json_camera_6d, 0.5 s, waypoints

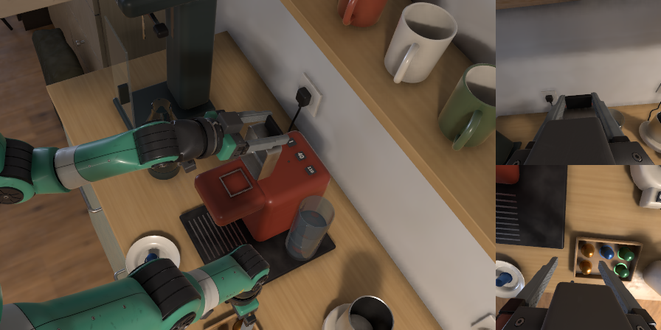R -30 303 1088, -11 54 83, 49 76 -43, 80. L 47 -69 979, 78 -15 61, 49 76 -43, 50. Base. Camera 1146, 11 -54 -83
{"right": {"position": [-0.030, 0.303, 1.088], "rotation": [0.866, -0.358, 0.348, 0.487, 0.761, -0.428], "gripper": 0.080}, "left": {"position": [0.047, -0.069, 0.979], "rotation": [0.403, -0.631, -0.663, 0.486, 0.761, -0.430], "gripper": 0.050}, "base": [0.000, 0.000, 0.000]}

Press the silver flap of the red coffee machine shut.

{"right": {"position": [-0.030, 0.303, 1.088], "rotation": [0.866, -0.358, 0.348, 0.487, 0.761, -0.429], "gripper": 0.080}, "left": {"position": [0.006, -0.049, 0.967], "rotation": [0.402, -0.631, -0.663, 0.486, 0.761, -0.430], "gripper": 0.040}, "base": [0.000, 0.000, 0.000]}
